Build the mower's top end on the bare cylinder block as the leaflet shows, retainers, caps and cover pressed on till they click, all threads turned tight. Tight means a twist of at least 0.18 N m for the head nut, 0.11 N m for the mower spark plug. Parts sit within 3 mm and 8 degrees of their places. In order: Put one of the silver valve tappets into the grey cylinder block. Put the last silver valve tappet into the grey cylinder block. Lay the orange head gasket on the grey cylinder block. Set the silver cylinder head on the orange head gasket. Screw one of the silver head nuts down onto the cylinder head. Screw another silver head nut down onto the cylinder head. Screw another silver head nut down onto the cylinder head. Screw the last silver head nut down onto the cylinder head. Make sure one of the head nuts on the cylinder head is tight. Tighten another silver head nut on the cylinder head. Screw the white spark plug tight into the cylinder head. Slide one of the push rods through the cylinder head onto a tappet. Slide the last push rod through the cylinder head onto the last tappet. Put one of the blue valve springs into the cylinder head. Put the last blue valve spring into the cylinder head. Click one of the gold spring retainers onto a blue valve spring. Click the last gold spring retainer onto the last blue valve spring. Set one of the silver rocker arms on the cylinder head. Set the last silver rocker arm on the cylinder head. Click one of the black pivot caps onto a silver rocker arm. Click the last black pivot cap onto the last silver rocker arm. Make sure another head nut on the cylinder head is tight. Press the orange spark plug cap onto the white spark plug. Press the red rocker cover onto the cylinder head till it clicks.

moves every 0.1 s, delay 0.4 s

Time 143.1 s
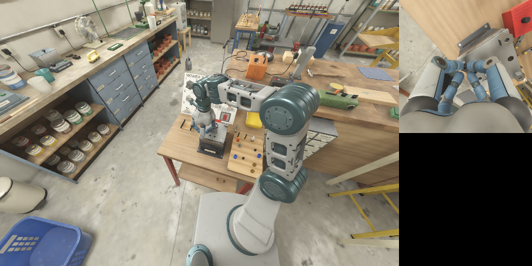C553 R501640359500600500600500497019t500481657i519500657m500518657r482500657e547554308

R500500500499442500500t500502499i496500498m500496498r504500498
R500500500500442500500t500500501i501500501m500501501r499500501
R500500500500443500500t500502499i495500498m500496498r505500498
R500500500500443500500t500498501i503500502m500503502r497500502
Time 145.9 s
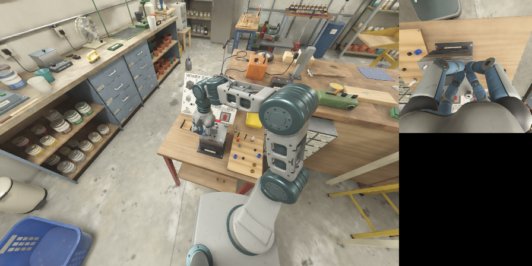C553 R501641359500600500469500595012t500484658i515500657m500515658r484500657e547555308

R501505500500560500500t500501500
R500505501499559500500
R500504500499559500500r501500501
R500504500500559500500i503500502
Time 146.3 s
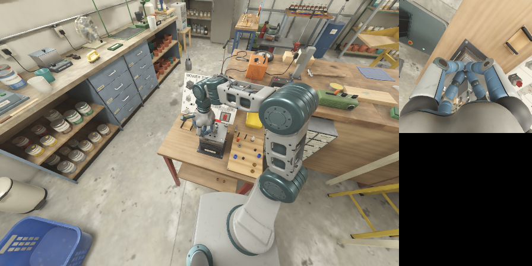C553 R501641359500600500552500586013t500484658i514500657m500515658r484500657e547555308

R500504500500559500500m500501500
R500505500500555500500i503500501
R500505500500535500500i503500501m500500499
R500505500500514500500
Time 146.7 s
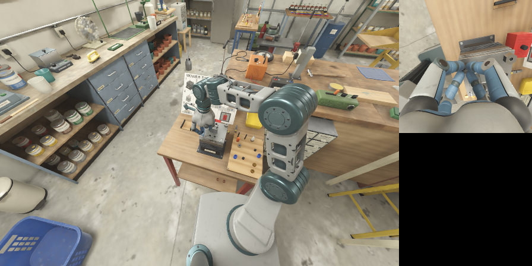C553 R501642359500600500599500517012t500484658i515500657m500515658r484500657e547555308

hold
Rt500501499r499500500
R501504501t500497499i507500501m500504500r495500500
R501500501t500496500i508500501m500505500r494500500
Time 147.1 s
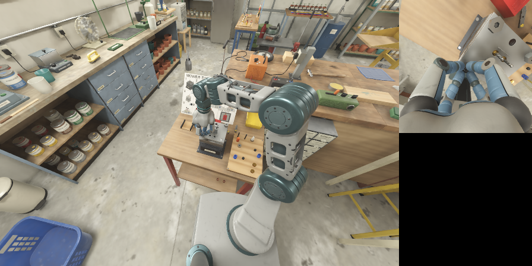C553 R501642359500600500586500448013t500484658i515500657m500516658r485500658e547554308

R501496500500497500500t500496500i508500501m500505500r493500500
R500495500500477500500i502500500m500502500r494500500
R500497500500455500500i498500499r499500500
R500499500500445500500i497500499m500499500r501500500
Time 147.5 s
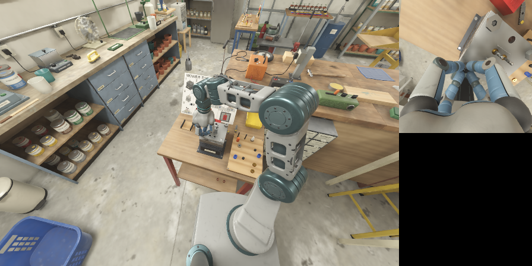C553 R501642359500600500584500446015t500483657i518500658m500517657r484500657e547554308

R500500500500443500500t500504500i493500499m500496500r505500500
R500500500500442500500r505500500
R500501500500442500500m500496500
R500500500500442500500t500502499i495500498m500495498r505500498e501504500
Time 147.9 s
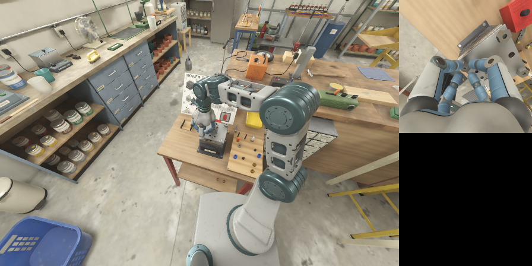C553 R501640359500600500599500487021t500480657i522500658m500520657r479500657e547554308

R500500500500442500500t500499500i499500500m500501500r501500500
R500500500500443500500t500504498i494500497m500494497r507500497
R500500500500443500500t500508496i488500494m500489494r512500494
R500500500500442500500t500511495i484500491m500484492r516500491
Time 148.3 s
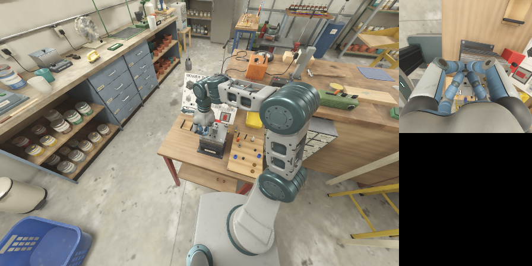C553 R501640359500600500575500567013t500484657i516500657m500516657r483500657e547554308

R500500500500442500500t500508496
R500501500500442500500t500501499i496500498m500496498r504500498
R500501500500443500500t500496502i503500502m500504502r497500502
R500500500500443500500t500497501i502500501m500502501r498500501
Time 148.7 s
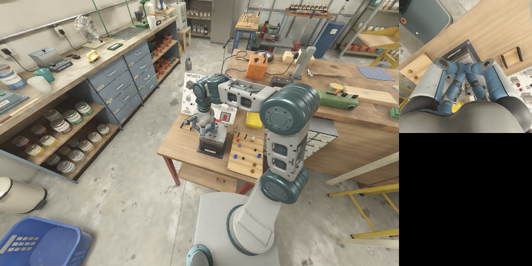C553 R501640359500600500499500600004t500488655i510500655m500511654r490500655e548555308

R500500500500442500500
R500500500500442500500t500502499i496500498m500496498r504500498
R500500500500442500500t500507497i490500495m500490495r510500495
R500500500501442500500t500509496i486500492m500486492r514500492
